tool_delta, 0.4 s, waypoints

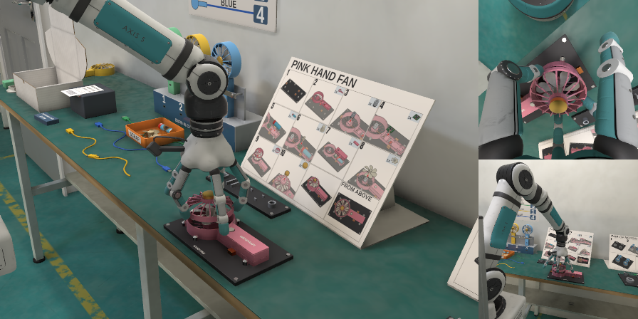R -60 487 896, 0 100 0, 79 0 61, 89, tips 0 -51 146, 96 -31 142, 31 43 146, -31 43 146, -94 -31 143. Base. Camera 545, 0 40 92, 100 0 0

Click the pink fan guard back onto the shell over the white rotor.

R499500516500500500486t500534487i500500500m480473490r520472490l500500500 B500500500
